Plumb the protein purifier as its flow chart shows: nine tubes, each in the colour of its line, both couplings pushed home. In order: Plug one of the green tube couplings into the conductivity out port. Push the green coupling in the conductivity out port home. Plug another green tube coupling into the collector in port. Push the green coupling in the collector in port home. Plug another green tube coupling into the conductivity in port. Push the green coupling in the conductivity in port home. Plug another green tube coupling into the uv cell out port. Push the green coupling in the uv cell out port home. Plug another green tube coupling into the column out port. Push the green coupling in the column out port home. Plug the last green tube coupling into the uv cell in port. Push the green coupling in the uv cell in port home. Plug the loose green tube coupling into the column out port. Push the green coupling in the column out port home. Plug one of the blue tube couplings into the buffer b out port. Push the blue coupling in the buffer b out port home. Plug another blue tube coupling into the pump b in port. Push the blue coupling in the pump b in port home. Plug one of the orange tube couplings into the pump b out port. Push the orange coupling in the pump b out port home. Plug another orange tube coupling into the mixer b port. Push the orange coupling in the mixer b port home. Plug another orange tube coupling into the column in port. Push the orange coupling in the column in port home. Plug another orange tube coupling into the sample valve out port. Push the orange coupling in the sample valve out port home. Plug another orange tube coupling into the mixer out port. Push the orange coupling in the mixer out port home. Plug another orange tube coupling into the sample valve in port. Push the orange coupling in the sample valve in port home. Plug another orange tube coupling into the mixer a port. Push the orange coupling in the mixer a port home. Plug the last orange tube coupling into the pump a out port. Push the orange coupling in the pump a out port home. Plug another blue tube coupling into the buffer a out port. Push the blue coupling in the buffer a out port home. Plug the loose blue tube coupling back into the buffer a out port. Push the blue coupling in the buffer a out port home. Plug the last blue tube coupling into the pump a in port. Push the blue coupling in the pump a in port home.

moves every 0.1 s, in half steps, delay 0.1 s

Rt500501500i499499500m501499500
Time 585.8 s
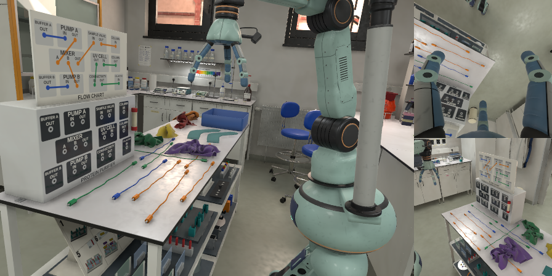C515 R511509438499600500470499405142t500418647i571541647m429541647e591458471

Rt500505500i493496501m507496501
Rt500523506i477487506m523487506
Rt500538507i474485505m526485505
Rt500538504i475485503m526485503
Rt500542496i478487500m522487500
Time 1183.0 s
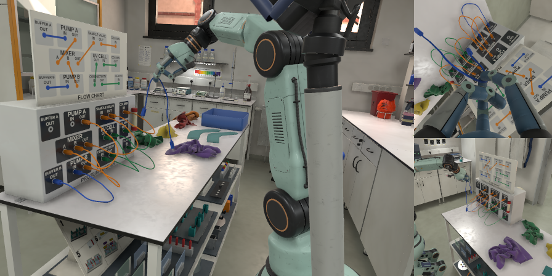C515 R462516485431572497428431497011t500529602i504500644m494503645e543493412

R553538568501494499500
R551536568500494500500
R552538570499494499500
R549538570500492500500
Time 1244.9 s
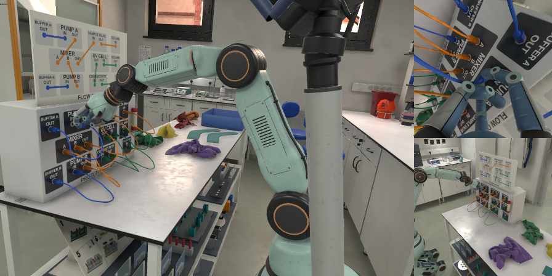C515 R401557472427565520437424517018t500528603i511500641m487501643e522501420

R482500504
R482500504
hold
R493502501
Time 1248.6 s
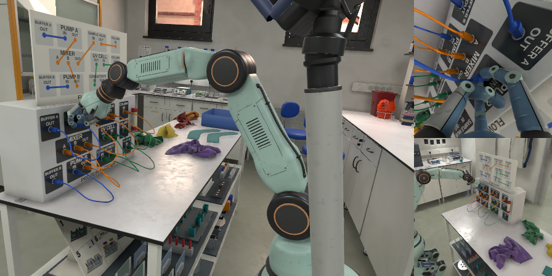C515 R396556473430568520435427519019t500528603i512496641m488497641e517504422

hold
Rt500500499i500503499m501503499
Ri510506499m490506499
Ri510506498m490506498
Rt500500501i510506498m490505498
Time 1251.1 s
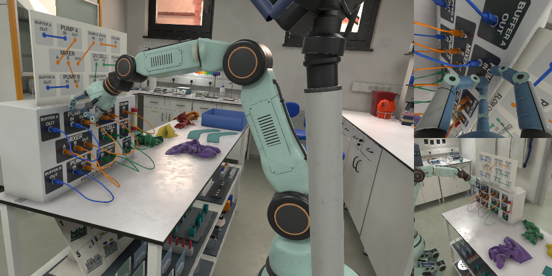C515 R402546472425559531453421539018t500498635i522512647m480512647e525499417

R516490496474532537500t500484508
R516490496471528539500
R517492500471524539500t500496502
R516492502470518541500t500498501
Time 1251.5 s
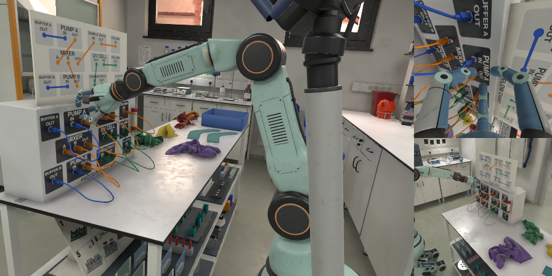C515 R406543471418542539491424564031t500478646i521512647m479512647e534495413

R516494502466514539500
R516496502466508537500
R510502504462502535500
R503510509456500535500
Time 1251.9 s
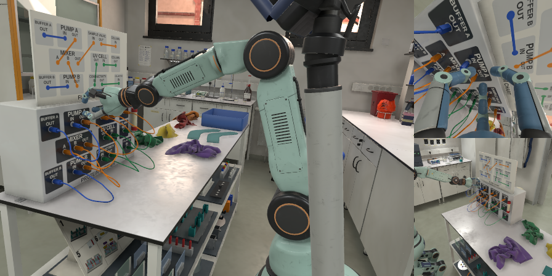C515 R408541471411529536513440579032t500477646i521512647m479512647e536494412

R494516508452496531500
R489522508450492529500
R479530507460492520500
R470540504474494508500
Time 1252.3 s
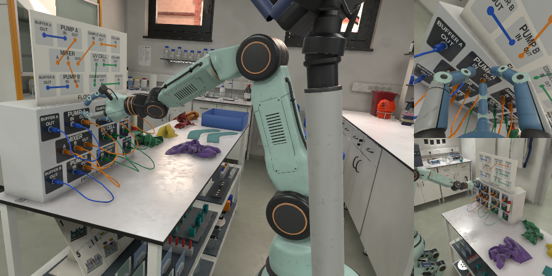C515 R407545473405519525519475595032t500477646i521512647m479512647e533496415

R469542500486496500500
R475544497493498496500
R484536496497498497500
R490528496497498497500
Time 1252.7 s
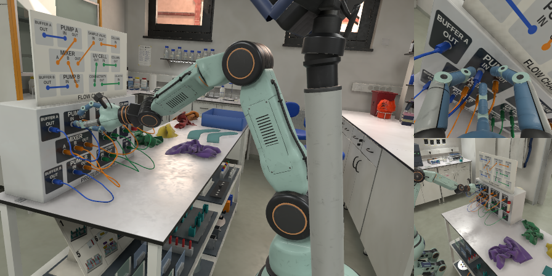C515 R400555472404522520516484597032t500477646i521512647m479512647e525500420

R497514497
R499506499
hold
hold
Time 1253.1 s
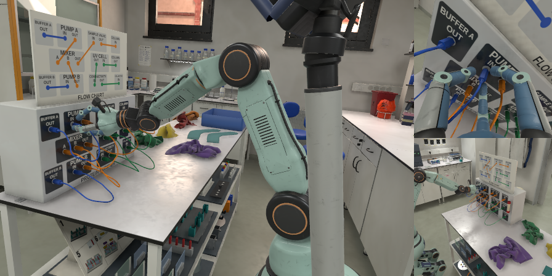C515 R400557472404522519516485598032t500477646i521512647m479512647e524500420

R500500503494500503500t500503500i496498500m504498500
R499500504489500506500t500505500i495497500m505497500
R497500503490500504500i495497500m505497500
Rt500505500i495497499m505497499
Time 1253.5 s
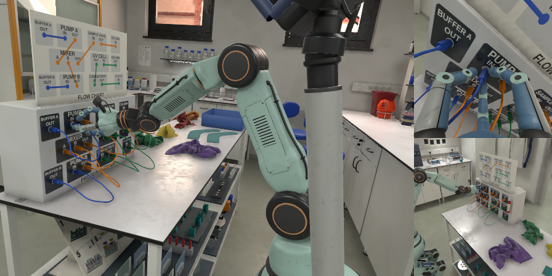C515 R399557473404521518516490598024t500480646i517510647m483510647e523501421

R500500500t500505500i495497499m505497499
Rt500505500i495497500m505497500
Rt500505500i496498500
Rt500501500i496498500m499500500
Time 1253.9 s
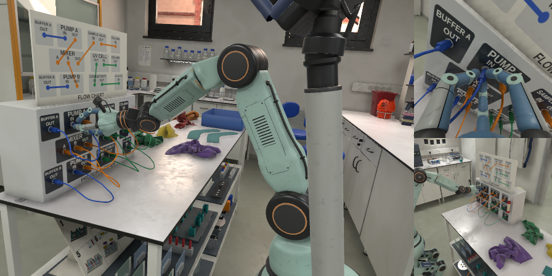C515 R399557473404521518516491598013t500486647i512507647m487507647e523501421

R497500500t500501499i499499499m502499499
R496500501t500515492i482489488m520488487
Rt500526484i470483475m533481474
R497500500t500527483i469482473m533481472
R493500501
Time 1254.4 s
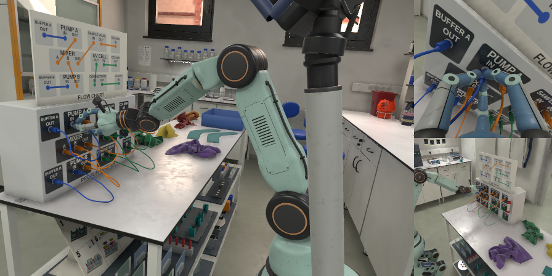C515 R399557473404521518516491598008t500488646i509505646m489506646e523501421

R490502501t500527482i468482472m534480470
R484502504t500530479i465480467m537478465
R480502506t500532475i463478461m539477459
R477504506t500534474i462478459m541476457
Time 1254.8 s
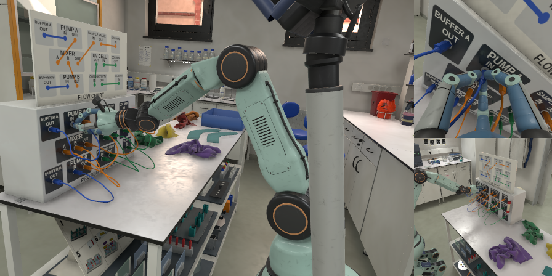C515 R398556473404521518516491598007t500489646i509505645m489506646e522501422

R476504504
R479504504t500533474i462477458
hold
hold
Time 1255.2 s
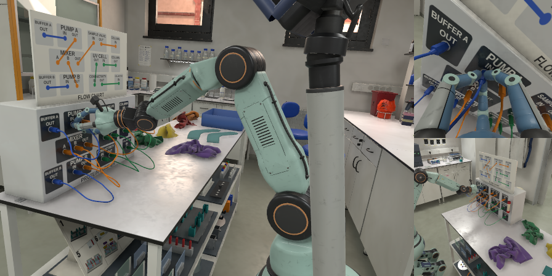C515 R397556473404521518516491598006t500489645i508505645m489506645e521502422

R490504501
R497504500
R501504499
R504502499
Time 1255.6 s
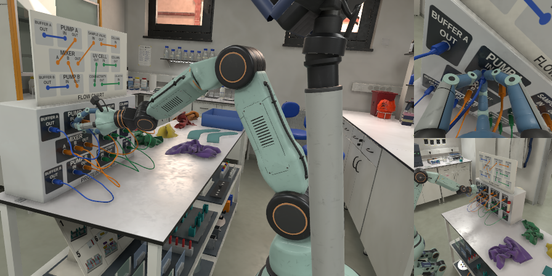C515 R397556473404521518516491598006t500489645i509505645m489506646e522502422

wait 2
Rt500519489i477486483m524486483
Rt500500501i499500500m501500500
Rt500498500i502501500m499501500
Rt500496499i503502499m497502499
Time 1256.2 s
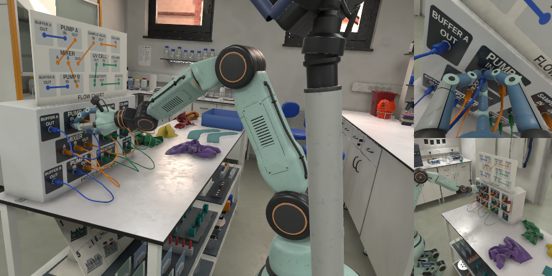C515 R397556473404521518516491598008t500488646i510506646m489507646e522502422

Rt500491499i508505499m492504499
Rt500489500i510506500m491504500
Rt500493501i508504501m494503501
Ri504502501
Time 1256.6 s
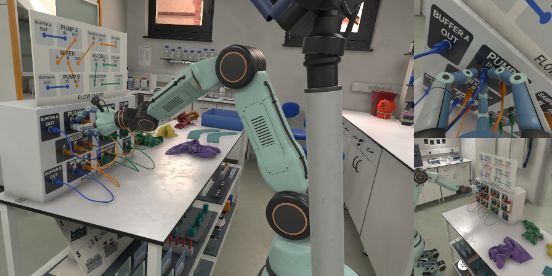C515 R398557473404521518516491598025t500479645i517510645m482511646e522501422

R503490503i501500501
R507470507
R518450507
R534434503
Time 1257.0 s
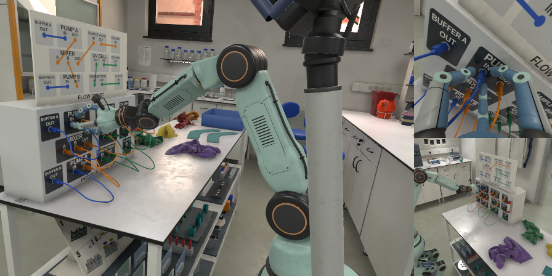C515 R398554474404521518516491598032t500476646i521512646m479512647e523501421

R548432492
R561440476
R567454462
R570462454
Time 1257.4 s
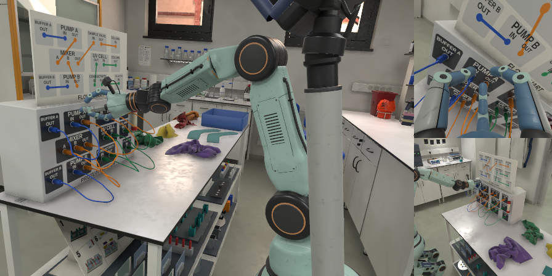C515 R408540472404521518516491598032t500476646i521512647m479512647e534495415

R570470448
R568476444
R563480444
R555484448
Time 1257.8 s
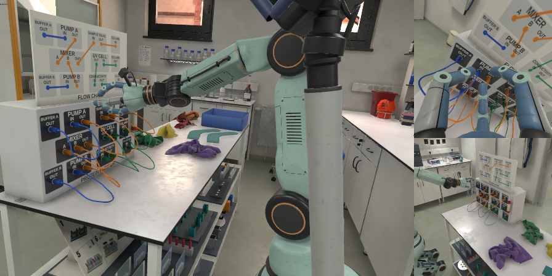C515 R425533460404521518517491598032t500476646i521512647m479512647e555490401

R547488456
R536492468
R521496479
hold
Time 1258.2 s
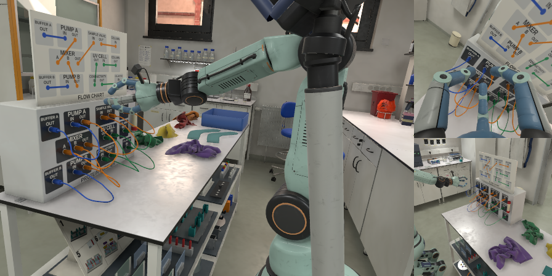C515 R435530451404521518517491598032t500476646i521512647m479512647e565490396

R501500499
hold
hold
hold
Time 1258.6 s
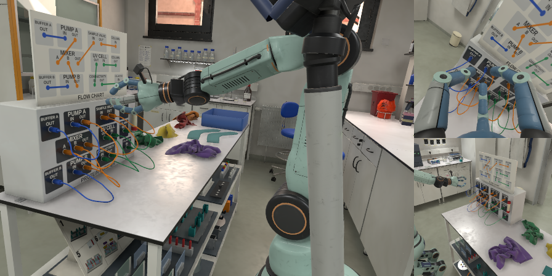C515 R435530451404521518516491598032t500476646i521512647m479512647e565490395

hold
hold
hold
hold
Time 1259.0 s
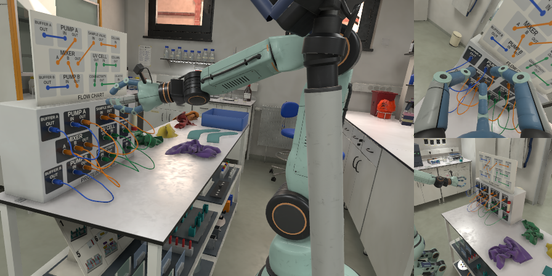C515 R435530451404521518516491598032t500476646i521512647m479512647e565490395

hold
hold
hold
hold
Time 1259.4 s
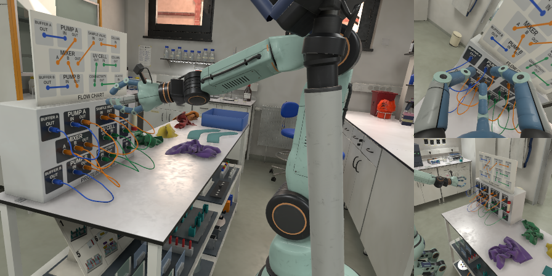C515 R435530451404521518516491598032t500476646i521512647m479512647e565490395

done
